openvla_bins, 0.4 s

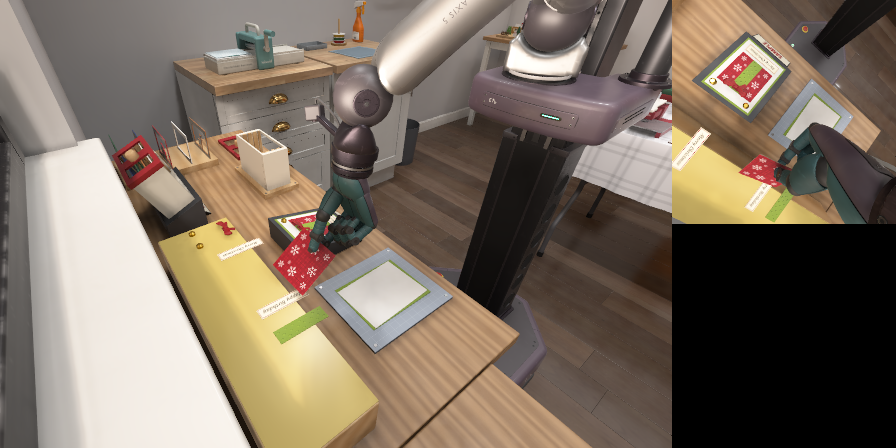R -29 36 550, -57 82 8, 56 31 77, 0, tips 15 40 124, 17 51 125, 6 45 63, -10 43 56, -22 42 50. Base. Camera 486, 0 -80 -60

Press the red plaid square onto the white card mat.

182 146 140 128 131 127 0 129 128 128 128 129 129 128 128 128 128 128 128 128 128 128 128 128 128
